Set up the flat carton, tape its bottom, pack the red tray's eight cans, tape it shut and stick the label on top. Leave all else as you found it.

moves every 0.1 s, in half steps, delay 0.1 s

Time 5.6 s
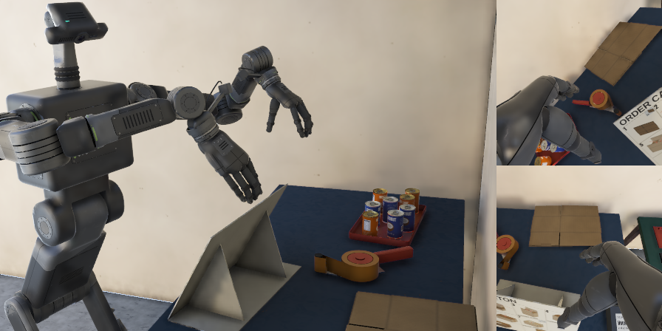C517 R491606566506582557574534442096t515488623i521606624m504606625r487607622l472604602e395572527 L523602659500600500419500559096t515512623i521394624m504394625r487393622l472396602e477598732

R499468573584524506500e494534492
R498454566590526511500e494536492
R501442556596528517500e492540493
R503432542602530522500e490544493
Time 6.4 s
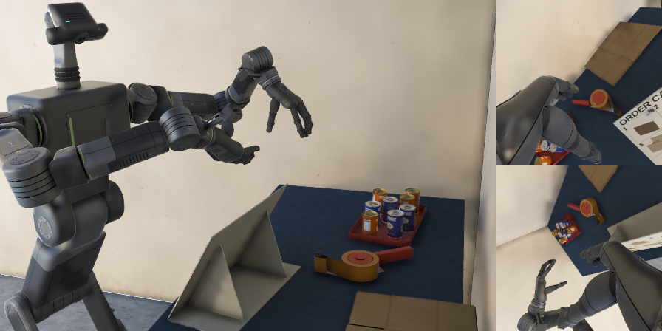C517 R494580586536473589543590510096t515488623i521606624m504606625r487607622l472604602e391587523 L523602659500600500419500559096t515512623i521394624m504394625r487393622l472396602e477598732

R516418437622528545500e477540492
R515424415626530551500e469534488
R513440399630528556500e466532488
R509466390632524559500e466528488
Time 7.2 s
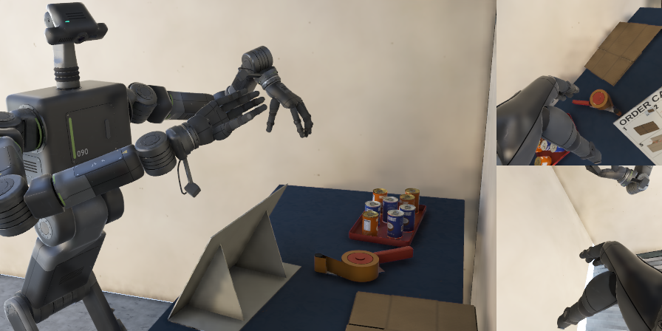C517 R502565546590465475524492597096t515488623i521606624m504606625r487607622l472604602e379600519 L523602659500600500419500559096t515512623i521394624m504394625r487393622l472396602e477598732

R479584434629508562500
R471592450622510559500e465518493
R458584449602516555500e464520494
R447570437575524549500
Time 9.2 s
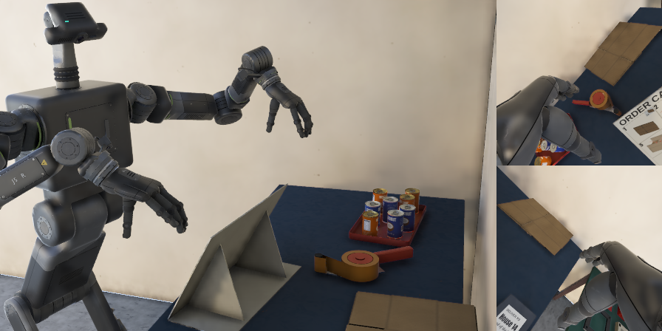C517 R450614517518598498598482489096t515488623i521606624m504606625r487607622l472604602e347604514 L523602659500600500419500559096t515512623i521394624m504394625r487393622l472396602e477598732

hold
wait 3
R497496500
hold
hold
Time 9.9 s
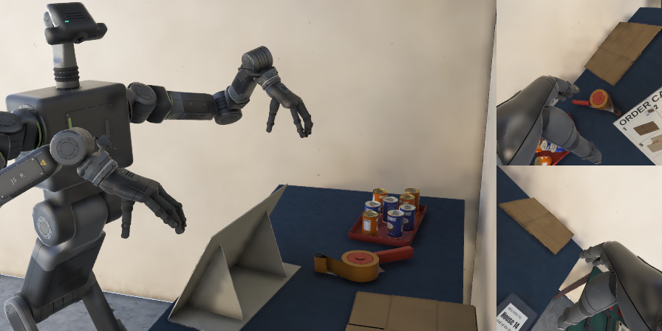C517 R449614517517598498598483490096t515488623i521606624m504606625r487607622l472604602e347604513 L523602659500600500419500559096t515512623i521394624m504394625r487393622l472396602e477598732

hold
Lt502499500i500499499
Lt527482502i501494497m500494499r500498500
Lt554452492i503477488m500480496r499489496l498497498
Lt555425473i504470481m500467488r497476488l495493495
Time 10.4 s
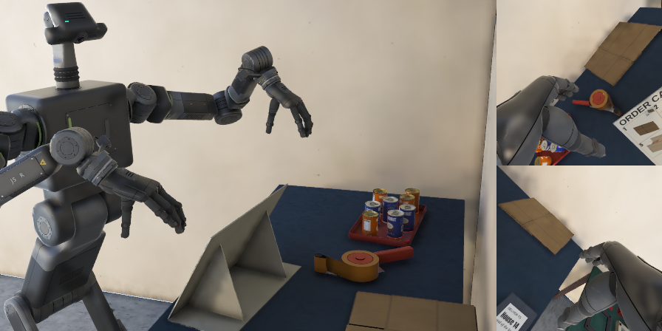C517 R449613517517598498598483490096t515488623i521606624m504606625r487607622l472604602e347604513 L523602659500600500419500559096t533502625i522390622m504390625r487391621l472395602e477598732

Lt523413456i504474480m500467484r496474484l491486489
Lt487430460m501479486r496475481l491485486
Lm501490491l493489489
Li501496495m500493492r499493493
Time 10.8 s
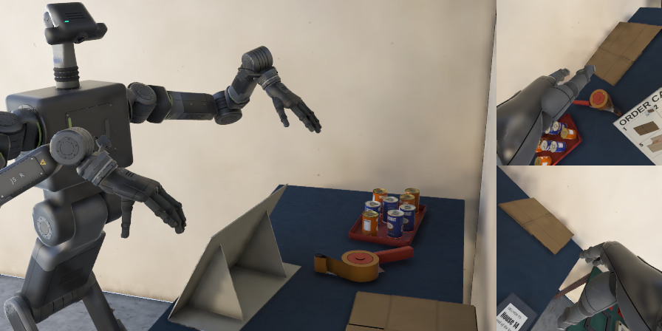C517 R449614517517598498598483490096t515488623i521606624m504606625r487607622l472604602e347604513 L523602659500600500419500559034t568405578i526360601m504353608r483359602l463382592e477598732

Lt492495498m500495495
Ll500499499 B502501500
B508504502
B517510506
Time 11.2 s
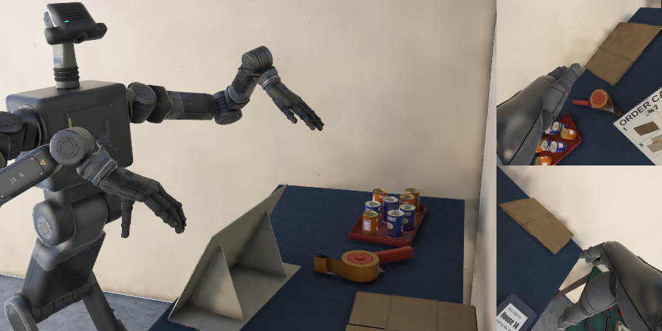C517 R449613517517598498598482490096t515488623i521606624m504606625r487607622l472604602e347604513 L523602659500600500419500559030t556396575i527357597m504347602r482355598l461380589e477598732

Ll500500499 B528517510
Lt501500500 B538522512
B545527514
Lt499500500l499497496 B551530516
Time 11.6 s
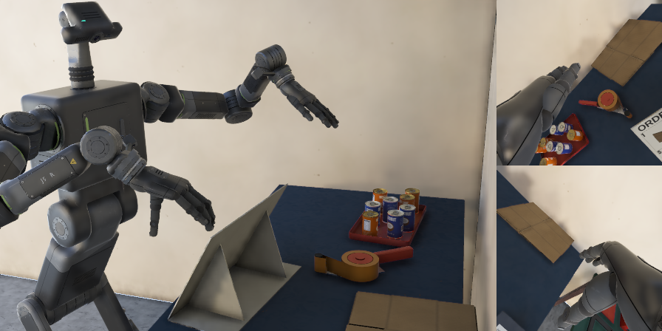C517 R467613517518598499598482493096t515488623i521606624m504606625r487607622l472604602e363604511 L537602662501600500417500556030t556396575i527357597m504347602r482355598l461382591e487599732

Lt497499500 B555533518
B557534519
Lt499499500l499496495 B557534518
Lt501500500 B556533518
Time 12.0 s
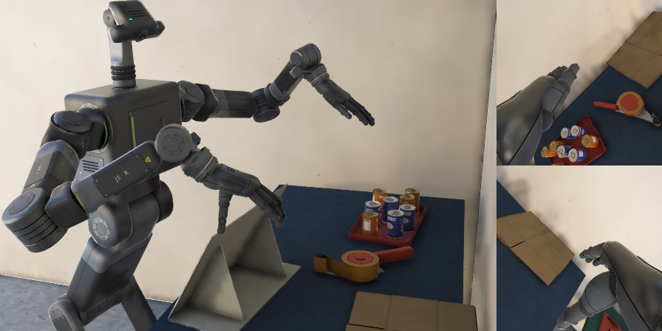C517 R502614520517598500598483498096t515488623i521606624m504606625r487607622l472604602e395604509 L564602668500600500415500552029t554396575i527357597m504347602r482355598l461381589e508598736

B551531517
Lt501500500 B546527515
Lt502501500 B539523512
Lt499500500 B530518509
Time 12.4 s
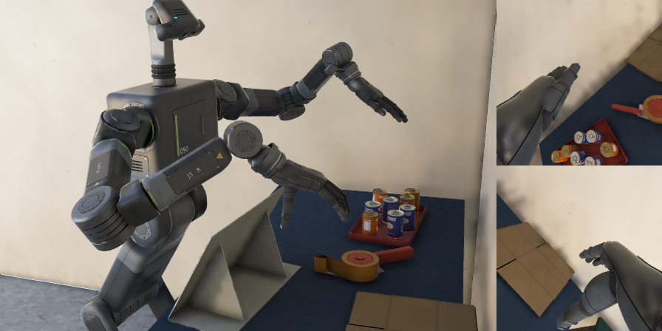C517 R532614524517599500598483502096t515488623i521606624m504606625r487607622l472604602e427604507 L587602674500600500412500548030t556396575i527357597m504347602r482355598l461379588e529598740

B519511506
Lt499500500 B509505503
hold
Lt501500500
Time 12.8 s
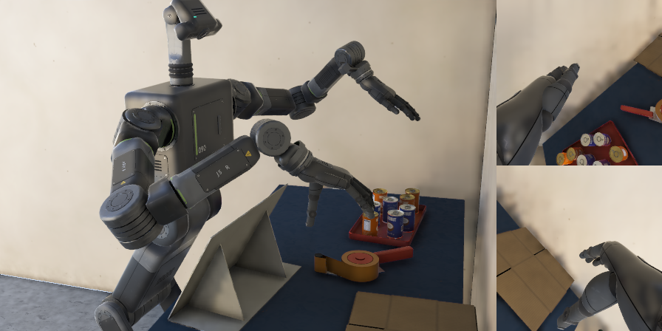C517 R542614526517599501598483504096t515488623i521606624m504606625r487607622l472604602e440604507 L595602677500600500411500547029t555396575i527357597m504347602r482355598l461379588e538598743

hold
hold
hold
Lt501500500
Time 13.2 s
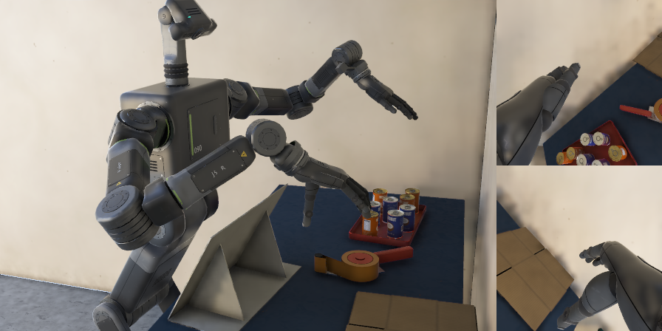C517 R541613525517598501598482504096t515488623i521606624m504606625r487607622l472604602e440604508 L594602677500600500412500547030t556396575i527357597m504347602r482355598l461379588e538598742

R498498501
Lt499500500
Lt497499500
hold
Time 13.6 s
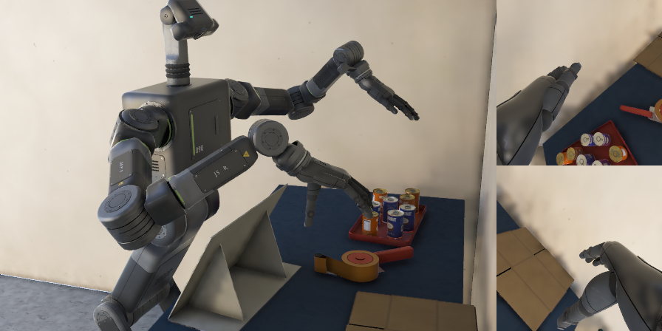C517 R541614526517598501598483504096t515488623i521606624m504606625r487607622l472604602e440604508 L594602677500600500412500547030t557397574i527357597m504347602r482355598l461379588e538598742

R499498498500502500500 L499498498t499499500
R511502492508520498500 L500502470493488513500t501500500
R524508481516542496500 L504504435484472526500
R533514473522558495500 L505506407478462536500t501500500l500501500e565516414
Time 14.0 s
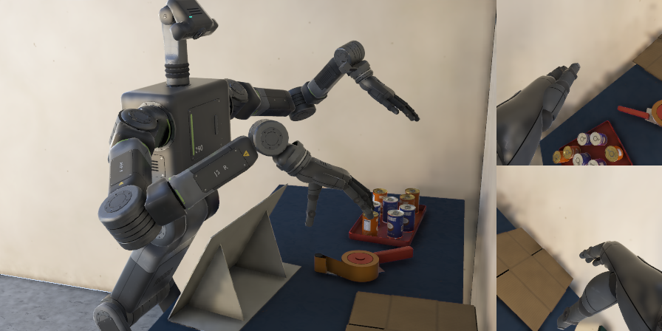C517 R543614525518598502598482495096t515488623i521606624m504606625r487607622l472604602e441604508 L594602673495600497409497542029t555396574i527357597m504347602r482355598l461379588e539599740

R538514469523562497500 L506508400479458538500t502501500e555490428
R537512471525562496500 L503508403480458540500t499500500e544480438
R536510474524562494500 L501508407478458539500l499496495e538484439
R534510475522562495500 L501508407477458537500t499500500e534490439
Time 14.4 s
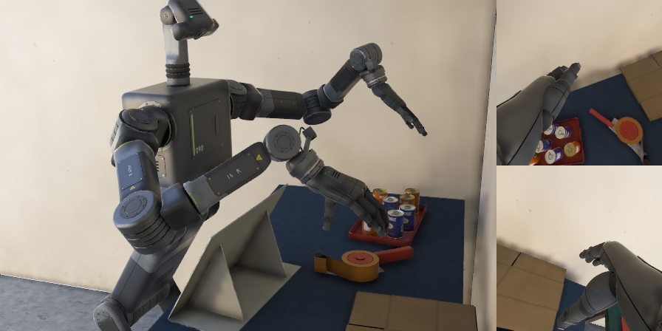C517 R551617519523597510587484453096t515488623i521606624m504606625r487607622l472604602e447607510 L595604653472594478405476517030t556396574i527357597m504347602r482355598l461382591e551599725

R534512475522564495500 L501510407477458537500e528494442
R534512475522564495500 L501510407478458539500e526502437
R534512475522562495500 L501510407478458539500
R534512475523562497500 L499510408479458538500
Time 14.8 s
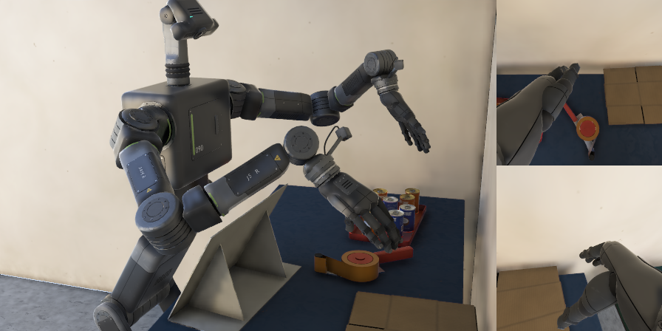C517 R558619514532594513558492419096t515488623i521606624m504606625r487607622l472604602e456610514 L595606634459579455413452496030t555396574i527357597m504347602r482355598l461380588e557598713

R534512475522562495500 L499510408478458536500
R534512478524562494500 L499510408477458537500
R534512478522562495500 L497512409478458539500
R534516478522560495500 L496518412479458538500
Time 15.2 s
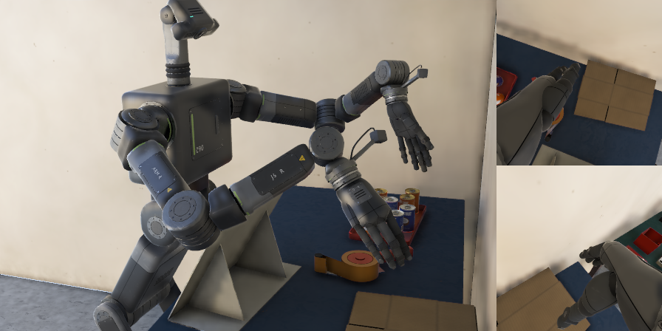C517 R566622509540591513519506402096t515488623i521606624m504606625r487607622l472604602e468611520 L595608614457559432431429482030t555396574i527357597m504347602r482355598l461379588e559602700

R532524479520556496500 L496524414480462535500
R526540482519550497500 L496538428482466530500
R521552484514542497500 L495552439485472524500
R514572488510530497500e524512524 L497574456489478517500
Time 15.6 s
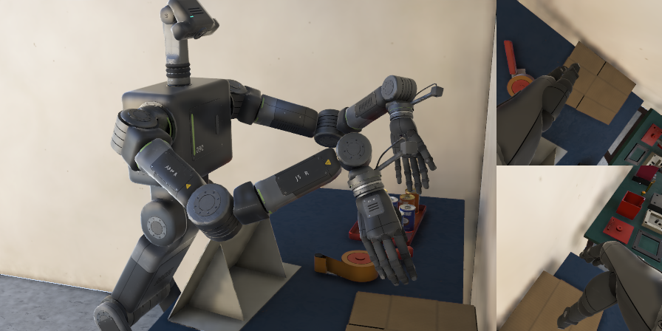C517 R573629505546588510483520404096t515488623i521606624m504606625r487607622l472604602e479610527 L595613598464540416455413478030t555396574i527357597m504347602r482355598l461379588e559609689

R510592493506520499500e508524520 L497592472493486513500
R503612496504510500500e498536517 L498612488497492506500
R500624500502504499500 L498622496
R497630499 L498630501
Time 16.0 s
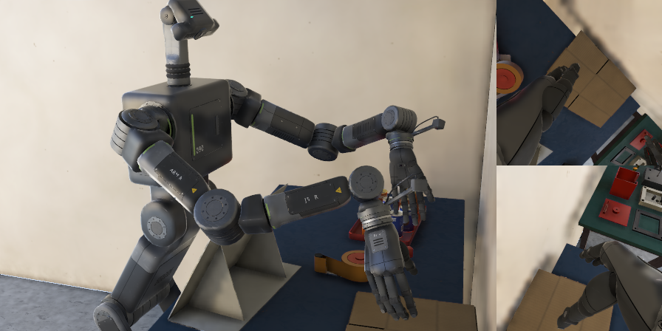C517 R575648503548587508471524407096t515488623i521606624m504606625r487607622l472604602e482615532 L595633592469534411464409478030t555396574i527357597m504347602r482355598l461379588e555619687

R497630499 L497632504
R497630499 L497632504
R498626501 L499626503
R496588502 L498588501
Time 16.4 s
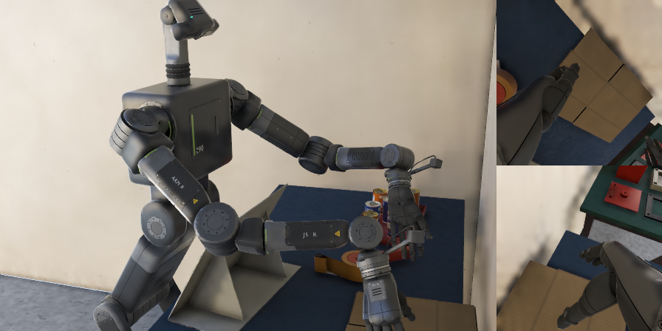C517 R575674503548587508471524407096t515488623i521606624m504606625r487607622l472604602e480624537 L595659592469533411464409479030t555396574i527357597m504347602r482355598l461379588e548630688

R496540502 L496540502
hold
L498496501
hold
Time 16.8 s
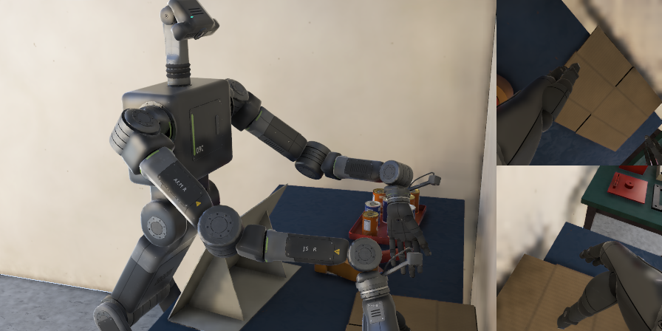C517 R575683503548587508471524407096t515488623i521606624m504606625r487607622l472604602e481627540 L595667593469534411464409479030t555396574i527357597m504347602r482355598l461379588e546633688

hold
hold
hold
R498496501 L496494500
R498494501
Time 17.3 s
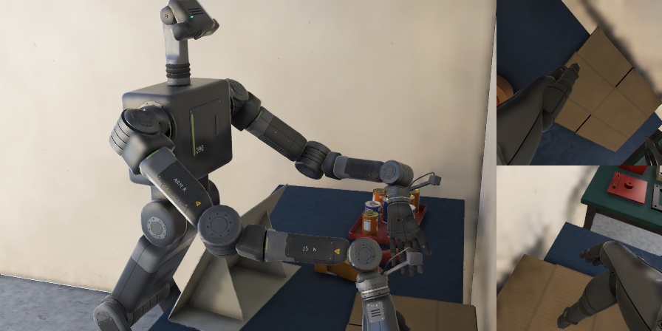C517 R575683503548587508471524407096t515488623i521606624m504606625r487607622l472604602e481627540 L595667592469534411464409478030t555396574i527357597m504347602r482355598l460379588e546633687

Ll500501500
hold
hold
R501544502 L499544503l499496495
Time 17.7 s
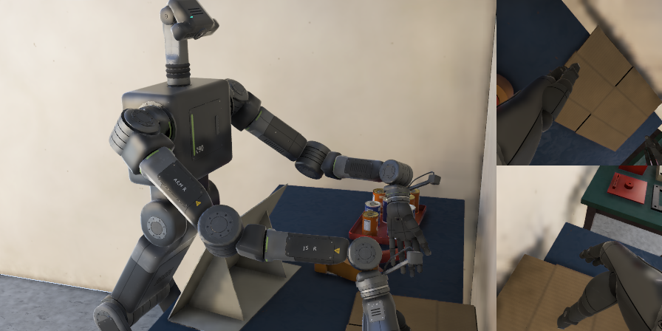C517 R575683503548587508471524407096t515488623i521606624m504606625r487607622l472604602e481627540 L595667592469534411464409478030t555396574i527357597m504347602r482355598l461382591e546633688

R503586501 L500586504
R502594504 L499594503
R502560504 L501560502
R499526503 L498526501
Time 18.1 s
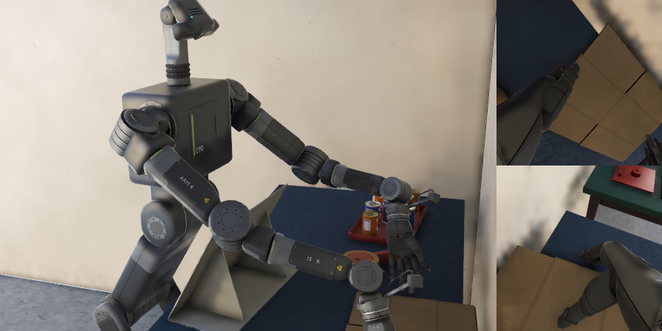C517 R576697503548587508471524407096t515488623i521606624m504606625r487607622l472604602e486626547 L595681593469533411464409479030t555396574i527357597m505347602r482355598l461380589e543637685

R495508503 L496512502
hold
hold
Rr498500500 Lm498497496
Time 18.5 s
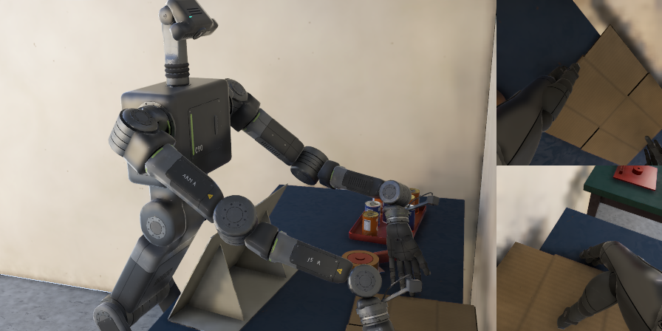C517 R575698503548587507471524407096t515488623i521606624m504606625r489607621l472604602e489625549 L596682593470535411462410477028t555396574i527357597m506350605r482355598l461380588e543637684

R500500504 L494504497m498496495
R502496512r497500500 L493500490m497495494
R506494520504498498500 L489494483495500503500
R506498524508496498500 L485490476491502505500
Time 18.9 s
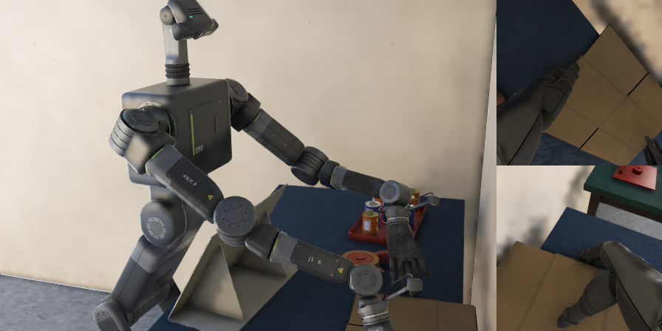C517 R576698505548587507471524407096t515488623i521606624m504606625r487607621l472604602e489625549 L596682592470535411463410477029t555396574i527357597m504347602r482355598l461379588e543637684

R504500520 L486490478489502506500m498498498
R503498514r499498501 L491492487491502505500m498499499
R501492511504500498500 L495496494492502502500m499503504
R500480509505500497500m500496501r499495502 L496496500490502503500m500505507
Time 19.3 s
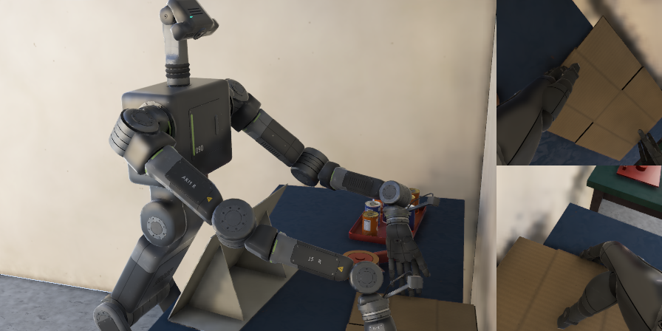C517 R577698507548587510473526407096t515488623i521606624m504610624r487611620l472605602e488626549 L594681589469532411464409480033t555396574i527357597m503340593r482355598l460379588e543637682

R500462509505500497500m500494501r500494502e480502474 L496496502488500504500m501507509
R503444510505500497500m500493501r500493503 L495496503487500505500m502507510
R504432512507500496500r501492503 L496496500485500506500m502508510
R505424513508500498500m500492502r501491503 L496494500481502508500
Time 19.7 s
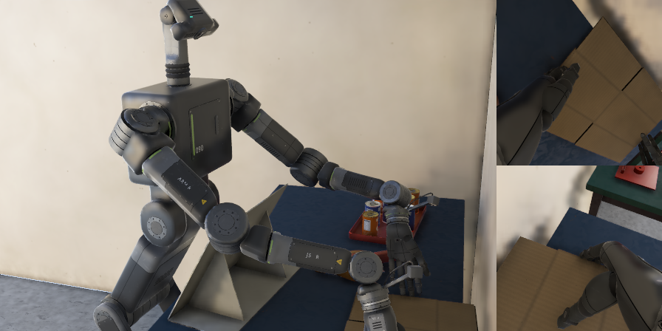C517 R576691508549586512473528408096t515488623i521606624m504610624r486611621l472605602e484627545 L595680590469528409465408484033t555396574i527357597m503340594r482355598l460379588e542638683

R506418520510500497500m500492502r501490502 L494494497479502507500m502510512
R509416527510500497500m500491502 L493494495477502508500m502509511
R511420535510500497500r500489502 L491496491475502509500
R514422544510498497500m499490502r500488503 L490496489473504509500m503511513
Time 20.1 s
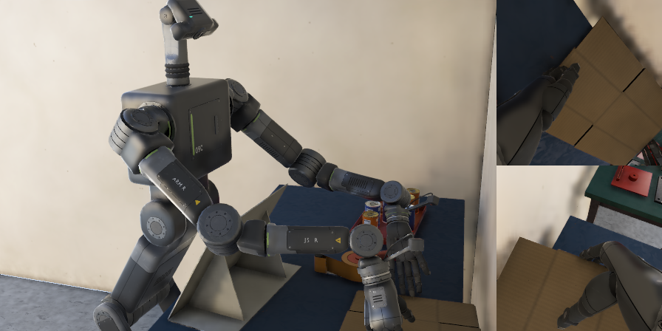C517 R577675510550585515473532409096t515488623i521606624m505610625r488611620l472605602e482626540 L595679592469520407467406491033t555396574i527357597m503339592r482355598l460379588e541639685

R517428554512498496500 L489498488471504509500m503513516
R523438565513498495500m498488502r499485504 L491498487469504510500m504515519
R528446575513500495500m498485502r499483505 L490500485467504511500m504517521
R532454587516498496500m498482503r498480506e525488518 L486502482464506510500m505519523
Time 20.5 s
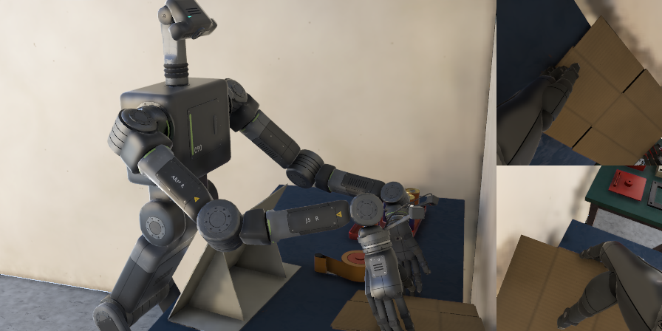C517 R578660516551584517473534410096t515488623i521606624m506615623r489617618l472605602e483623539 L596677593470511405470405499035t555396574i527357597m502337588r482355598l460379588e540640685

R536468599519498497500m497477504e527490526 L486504482463506511500m506521525
R539482608522498495500m496473505e528498532 L485504481459508513500m506523527
R536486594518502495500m498480502r498477505e526500536 L489506488459508512500m503520520
R522490581513502495500m499493501 L497490504466504509500m501518515
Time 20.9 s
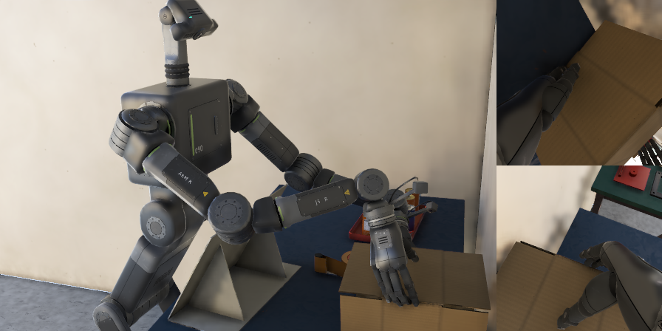C517 R584653532552582523474541413096t515488623i521606624m504595626r487599623l472605602e488621543 L595678592468495405474404513028t555396574i527357597m507350605r483356598l460379588e538642683

R519496583512500496500m499500501r499493501 L497486511472502508500m501514512l500501500
R518502581509500495500m500509500r500497501 L496484514476502506500m500510508
R519512574512500496500m501513499r500503500 L500478521474502507500m499506504
R517520566513500495500m501512499r500504499 L505462527469500510500m499500500l499496495
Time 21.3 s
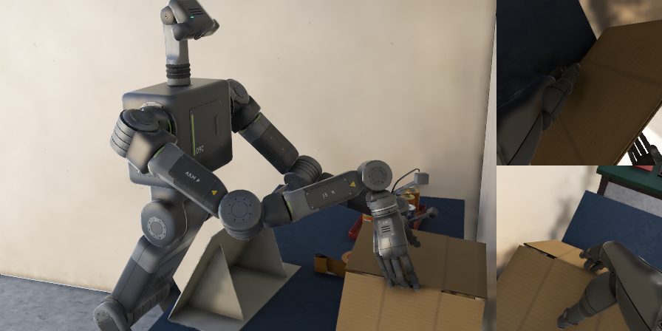C517 R589653548553580528475547415096t515488623i521606624m503596627r487593625l472605602e492621550 L596676594468478408479407530022t555396574i527357597m507362616r482356598l461382591e537643681

R513518545518500495500m501507499r500506499 L505444522469500510500m499497498
R505510522520500494500r500504499 L499430507479500507500m499497498
R499500503520500494500r500505499 L494420492488500504500m499497498e500502521
R494496497519500492500r500501500 L491414482494502501500m499500500
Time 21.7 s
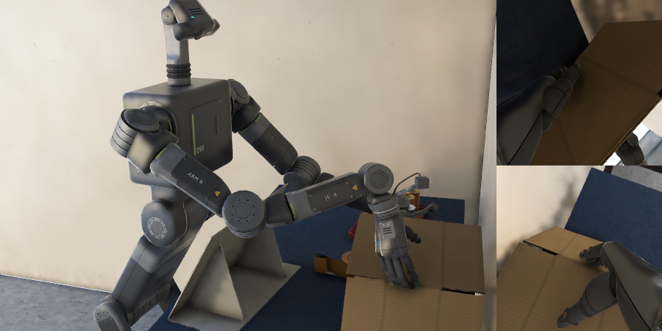C517 R591656555556575537476557421096t515488623i521606624m504606626r488606622l472605602e493623555 L597665598470462413484412544027t555396574i527357597m505352608r482356598l460380589e536644682

R495496498517500493500 L490426481m500503503
L493456486m501505505
Rr497496502 L492478489494502501500m501507508
L494488489i500502503m501509510
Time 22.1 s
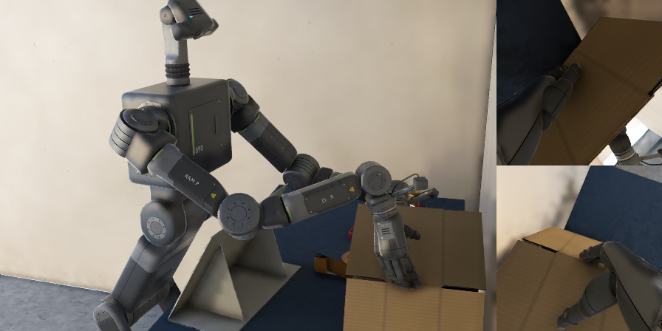C517 R591654554558571541478562425096t515488623i521606624m505608625r490609621l472605602e492624553 L596655597470462412484411544033t555396574i527355594m504342597r482354596l460380588e536643687

Rm498498501r496495502 Li500503504
Rr496494502 Lm501510511
Rm497498501r495494502 Lm501510512
Rr495494502 Lm502511512r500502502
Rm498497500r495493502 Li500503504m502511513
Rr495493502 Li500504504m502513514r500502502
Li500503503m502513514
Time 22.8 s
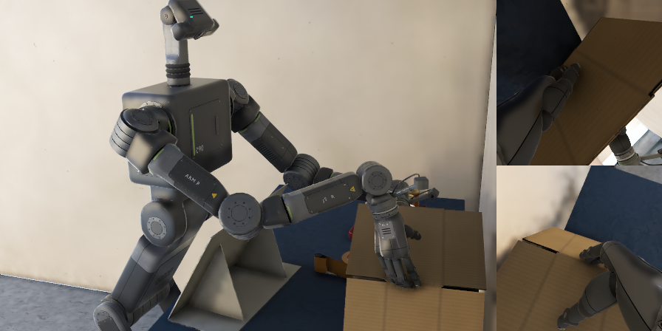C517 R591654554557571541478562424096t515488623i521606624m504607625r489608621l472605602e492624553 L597655597470463412484411543032t555396574i527355595m504343597r482355597l460379588e536644687

R498510510m498497501r495493503 Li500503503m502514515r500502502
Rr494493503 Li500504504m502515515r500502503
Rr494492503 Lm502516516
Li500504504r500501502
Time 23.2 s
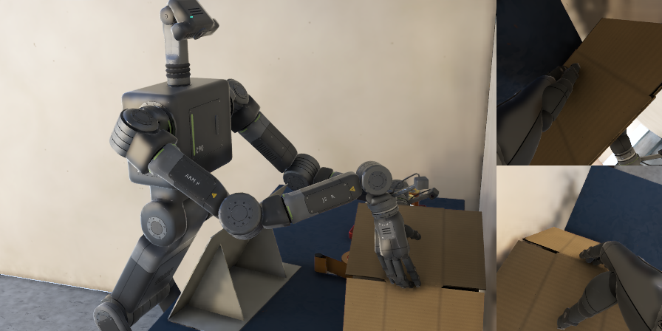C517 R591654554557571541478561424096t515488623i521606624m503607625r488608621l472605602e492624553 L597655597470463412484411543031t555396574i527357597m504345599r483356598l460379588e536644687

Rm499497501 Li500504504m502516515
Li499504504m502516515
Rr495491503 Li499504504m502516515r500502502
Rm500497501 Li499504504m502516515
Lr500501500
Rr494491503 Lr499499499
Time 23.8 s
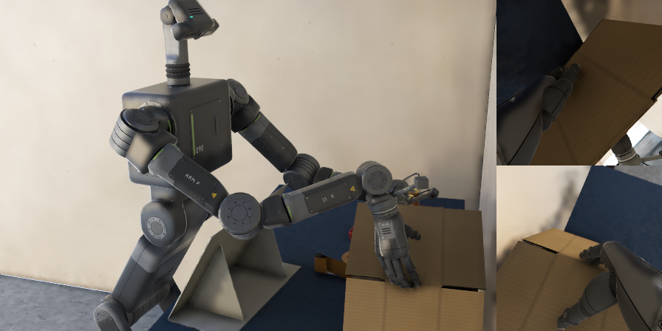C517 R591654554557571540478561424096t515488623i521606624m503607625r488608621l472605602e492623553 L597656597470463412484411543029t555396574i527359598m504346601r483358601l460379588e536643687

Li500502503r499498497
Lr500497497
Rm500497500 Li500501502m502516515r500498498
Li499500501
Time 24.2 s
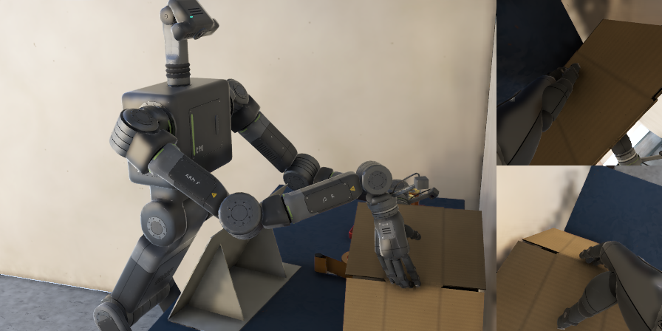C517 R591654554557571540477561424096t515488623i521606624m503606626r488607622l472605602e492623553 L597656597470463412484411543029t555396574i527358599m504346601r482355597l460379588e536643687

Rr494491503
Li499502502
Rm500498500 Li499504504m502517516l500501500
Li499503503
Rm501499500r494490502 Li499501501m502517516
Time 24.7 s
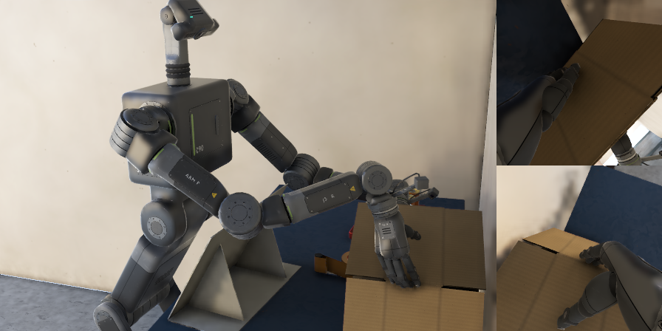C517 R591654554557571540478561424096t515488623i521606624m504606625r488607622l472605602e492623553 L597656597470463412483411543029t555396574i527358599m504346601r482355597l460380588e536643687

Li499500500l499496495
Li499500499
Rm500499501 Li500500499
Li500499499
